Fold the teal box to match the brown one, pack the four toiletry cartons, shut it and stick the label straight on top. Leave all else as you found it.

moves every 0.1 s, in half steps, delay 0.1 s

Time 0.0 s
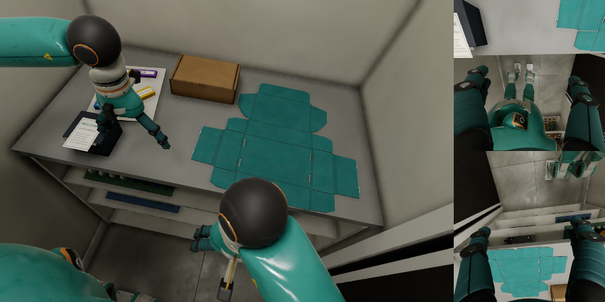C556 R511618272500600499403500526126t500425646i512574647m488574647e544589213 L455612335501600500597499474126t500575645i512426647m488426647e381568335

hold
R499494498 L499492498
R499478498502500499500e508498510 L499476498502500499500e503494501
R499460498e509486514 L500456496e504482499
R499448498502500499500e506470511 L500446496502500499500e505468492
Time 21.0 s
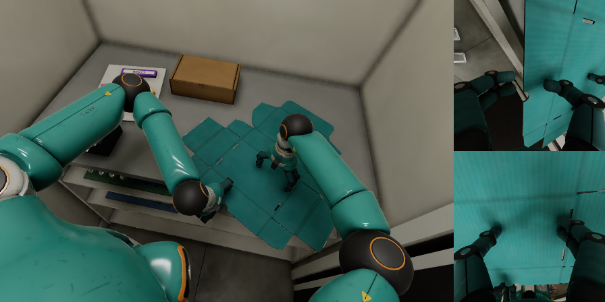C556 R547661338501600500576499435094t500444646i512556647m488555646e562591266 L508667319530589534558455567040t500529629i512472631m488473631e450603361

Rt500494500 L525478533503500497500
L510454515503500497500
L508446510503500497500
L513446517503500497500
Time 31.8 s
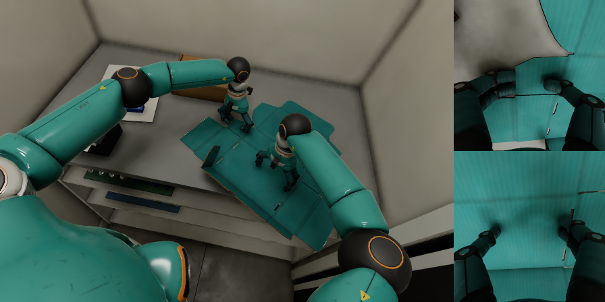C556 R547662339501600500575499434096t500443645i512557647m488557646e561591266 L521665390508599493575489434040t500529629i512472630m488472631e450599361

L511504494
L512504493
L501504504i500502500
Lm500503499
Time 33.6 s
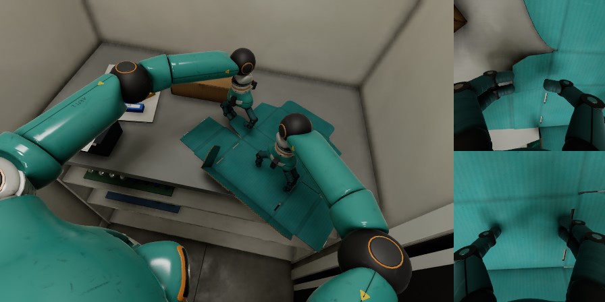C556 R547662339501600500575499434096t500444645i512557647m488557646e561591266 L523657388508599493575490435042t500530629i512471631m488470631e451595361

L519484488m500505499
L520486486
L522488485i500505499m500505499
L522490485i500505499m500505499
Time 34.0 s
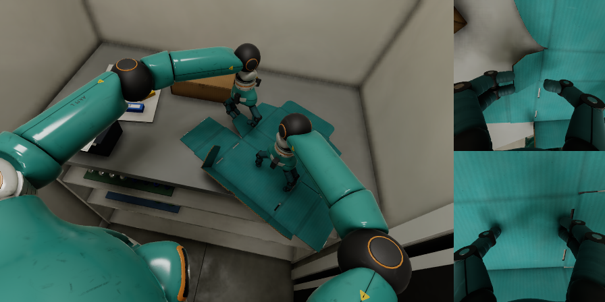C556 R547662339501600500575499434096t500444645i512557647m488557646e561591266 L526652386508599494575490435041t500530629i512472630m488471631e453593360

L524492484m500505499
L522496485
L515502490
L509506496i500501501m500502501
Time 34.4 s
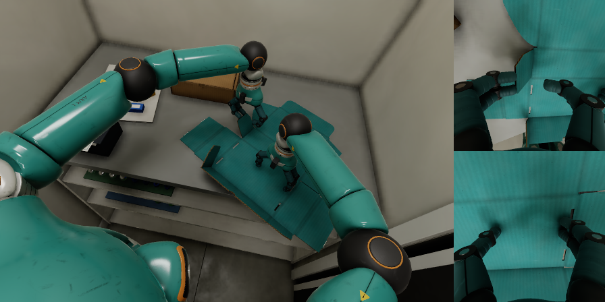C556 R547662339501600500575499434096t500444645i512557647m488557646e561591266 L529648383508599494575490434037t500530629i512475629m488475629e456591359

Lm500501501
Li500499502m500500502
L503510503i500498502m500499502
L484514519494500496500
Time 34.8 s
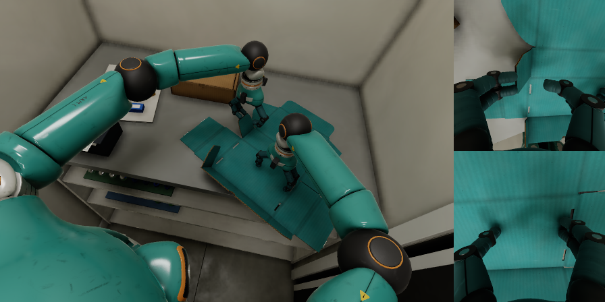C556 R547662339501600500575499434096t500444645i512557647m488557646e561591266 L529648383508599494575490434037t500529629i512475629m488475629e456591358

L466522534490500491500i500497502m500498502
L462534540493500492500
Rt500504501m500496501 L468544534496500495500
L482556520m500499499
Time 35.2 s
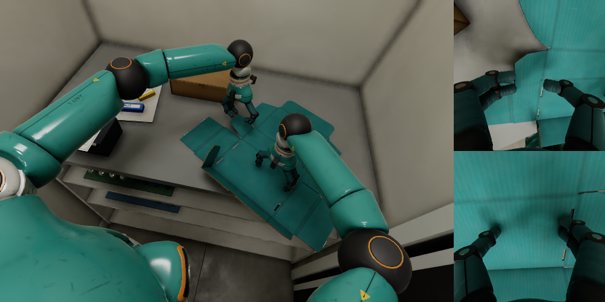C556 R547662339501600500575499434096t500444645i512557647m488557646e561591266 L523653389513599489574483435040t500529629i512472631m488473631e449594362

L497562508i500500499
L521544488
L540520470
L543488467
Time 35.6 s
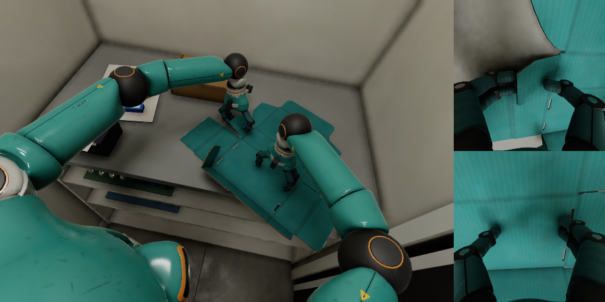C556 R547662339501600500575499434096t500444645i512557647m488557646e561591266 L524663388513598488574482435040t500530629i512472630m488472630e449599362

L536468471498500501500
L537462473497500499500
L540468470497500497500
L544482464500500500500
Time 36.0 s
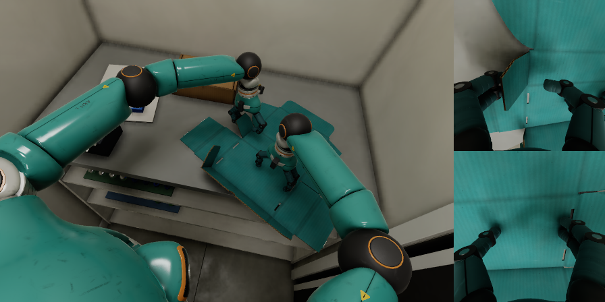C556 R547662339501600500575499434096t500443645i512557647m488557646e561591266 L532656381514598488574481435041t500530629i512472630m488472630e455597359

L548496463504500505500
L548516463509502512500
L545532466515500516500m500501500
Rm500495501 L537546473515500516500i500501500
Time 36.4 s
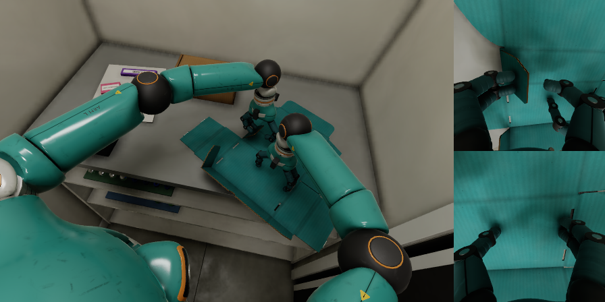C556 R547662339501600500575499434096t500444645i512557647m488557646e561591266 L541656372509599492574488434041t500530629i512471630m488472630e465595353

L530550482512500515500
L518536491508500510500
L504508500
L489472515493500492500i500501501
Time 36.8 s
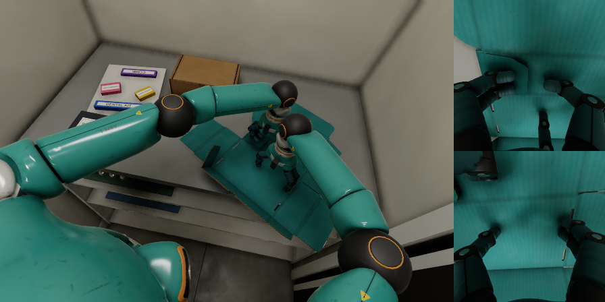C556 R547662338501600500575499434096t500443645i512557647m488557646e561591266 L546663369500600500575500434041t500530629i512472630m488472630e478598339

Rm500496501 L472434528486500486500
Rt500504501i500497500 L455420539487500488500
L442430544490500491500
L427448545
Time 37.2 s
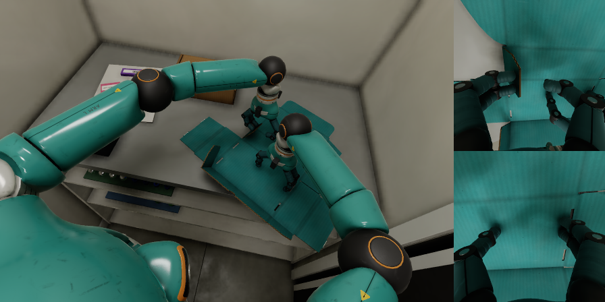C556 R547662339501600500575499434096t500443645i512557646m488557646e561591266 L538649374508599493574489434040t500530629i512472631m488472630e466592352

Rt500503501m500497501 L416466543
Ri500498501 L408482539
Rt500502501 L403492537499500503500
L403498533501500504500
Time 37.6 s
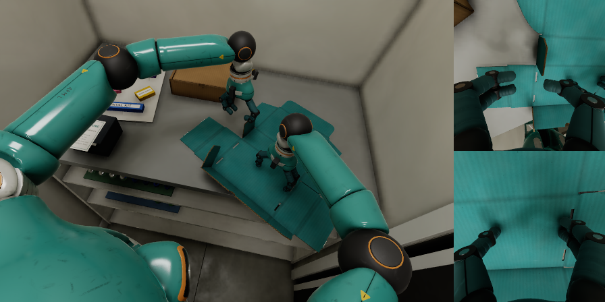C556 R547662339501600500575499434096t500443645i512557646m488557646e561591266 L519642383510599492574488434040t500530629i512473631m488472630e445588364

Rm500498501 L406506529
Rt500501501 L412532516
L423560499499500503500
Rt500502501 L430576490
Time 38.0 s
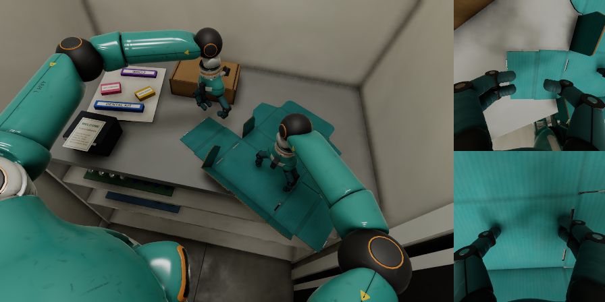C556 R547662339501600500575499434096t500443645i512557646m488557646e561591266 L498646387509599493575489434040t500530629i512473631m488472630e424588369

Rm500497501 L440578489
L461572493
L487558501
L503534501
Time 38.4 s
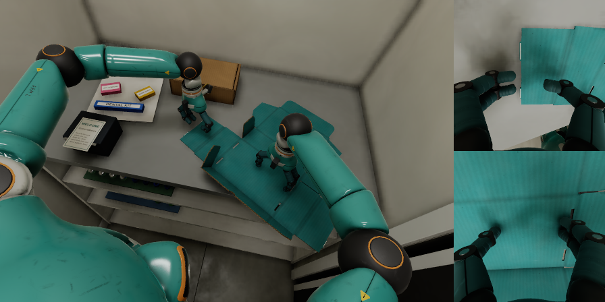C556 R547662339501600500575499434096t500443645i512557646m488557646e561591266 L487661385508599494575490434040t500530629i512473631m488472630e411593370

hold
L503504503
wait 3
L503504503
L503508503
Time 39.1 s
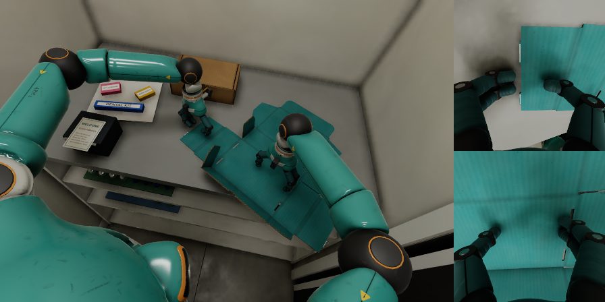C556 R547662339501600500575499434096t500443645i512557646m488557646e561591266 L487664384508599493575490434040t500530629i512473631m488472630e411595369

L501512504
L501514504
L503512501
L503502501i500499500m500499500
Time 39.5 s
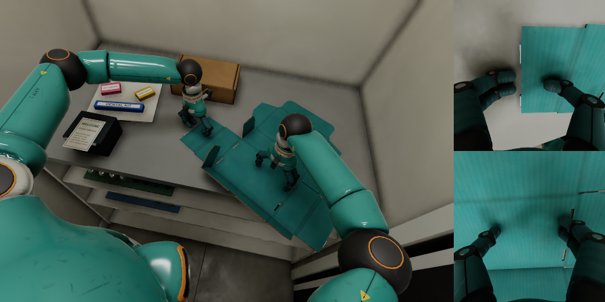C556 R547662339501600500575499434096t500443645i512557646m488557646e561591266 L487665385508599494575490434039t500530629i512473630m488473630e411596369

Li500498501m500499501
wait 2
L501502504
hold
Li500499500
L503504503
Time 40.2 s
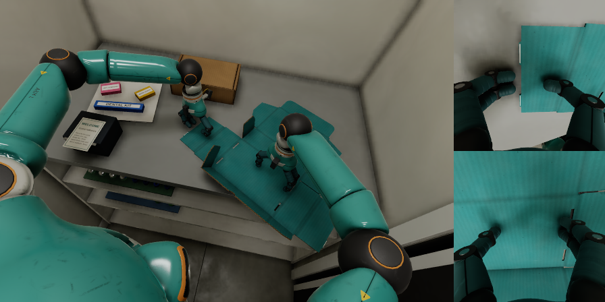C556 R547662339501600500575499434096t500443645i512557646m488557646e561591266 L487665384508599493575490434041t500529629i512472631m488472631e411596369

hold
L508504499
L511504496i500501500
Rt500503501 L511504494i500501500
L511504494
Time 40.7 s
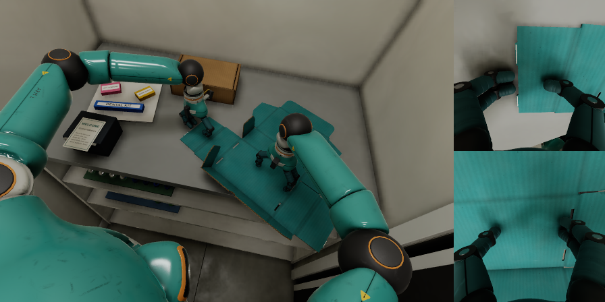C556 R547662339501600500575499434096t500443645i512557646m488557646e561591266 L488665384508599493575490434041t500529629i512472631m488472631e412596370

L511504494
L511504494
L512504493m500501500
Ri500497501m500496501 L501504504m500502499
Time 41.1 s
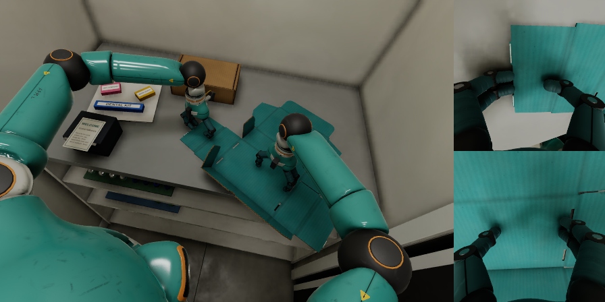C556 R547662339501600500575499434096t500444645i512557646m488557646e561591266 L489665382508600494575490434042t500530629i512470631m488470631e413596370

hold
Lm500503499
Li500502500m500501500
Lm500501500
hold
L504502500
L506496500
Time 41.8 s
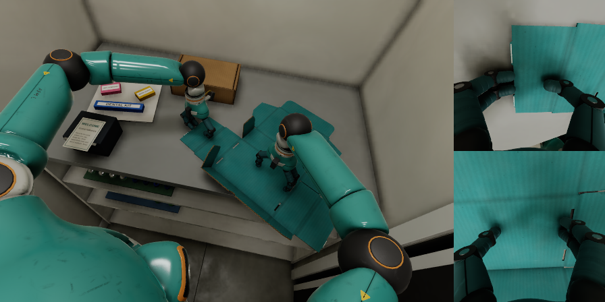C556 R547662339501600500575499434096t500443645i512557646m488557646e561591266 L489665383508599493575490434041t500530629i512472631m488472630e413596369

L507490497
L507484497m500502500
L507482497i500503499
L509480496
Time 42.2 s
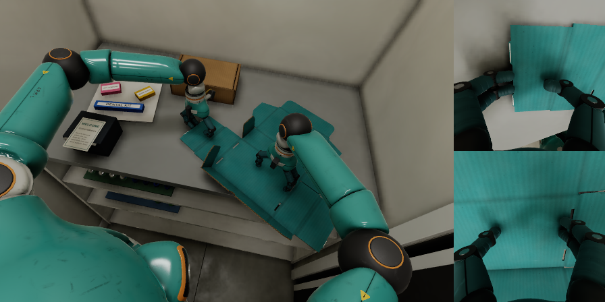C556 R547662339501600500575499434096t500444645i512557646m488557646e561591266 L489663382508599493575490434042t500530629i512470631m488470631e413595370

Rt500504501 L511480496i500504498m500504499
L513480495i500505498
Ri500496501 L514478492m500505499
Rm500495501 L517478489i500506498
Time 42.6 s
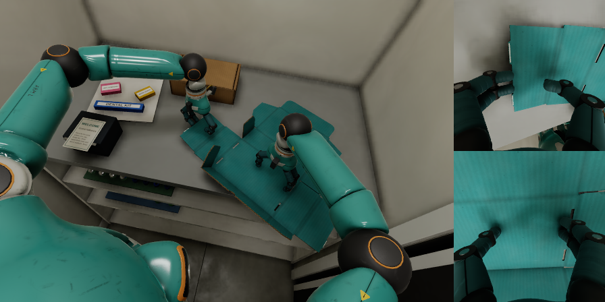C556 R547662339501600500575499434096t500444645i512557646m488557646e561591266 L490658382508599493575490434043t500530629i512470631m488470631e413593370

L519480488m500506499
L521482488i500507498
L521484488m500506498
L522486485i500506498m500506498
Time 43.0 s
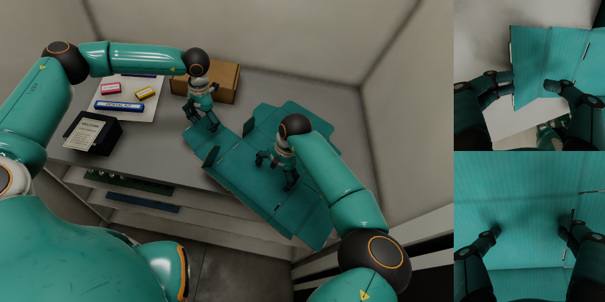C556 R547662339501600500575499434096t500444645i512557646m488557646e561591266 L492653380508600494575490434042t500530629i512471631m488471631e415591370

L524488484
L524490484m500505499
L521494488
Li500502500m500503500
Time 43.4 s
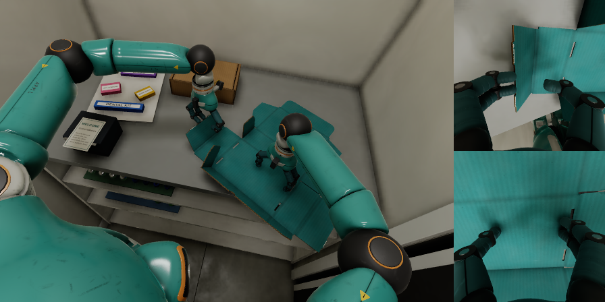C556 R547662339501600500575499434096t500444645i512557646m488557646e561591266 L496648376508599494575490434038t500529629i512475629m488474629e418590370

L508504499i500501501
Rt500503501m500496501 Li500497501m500498501
Ri500497501 Li500496501m500496501
Rm500497501 L494502513500500496500t500502500i500495501m500494501
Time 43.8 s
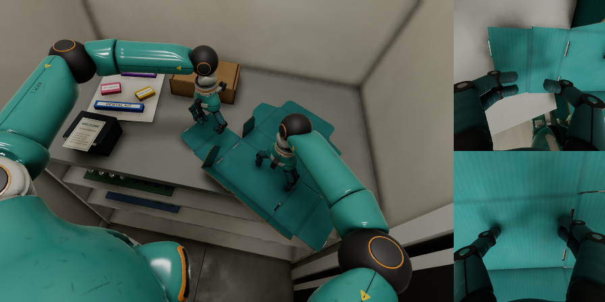C556 R547662339501600500575499434096t500443645i512557646m488557646e561591266 L497649375508599493575490434036t500529629i512476630m488476629e419590370

L474508533502500489500i500496501
L460520545502500484500
Rt500502501 L460534545501500487500
Rt500503501 L472548532499500492500
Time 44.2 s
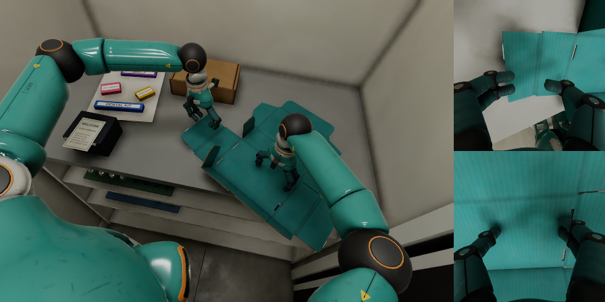C556 R547662339501600500575499434096t500443645i512557646m488557646e561591266 L491651382517598495573484434043t500531629i512471631m488471630e407591369

Rm500496501 L487562518
L506560500500500500500
L532538477
L543506467497502497500
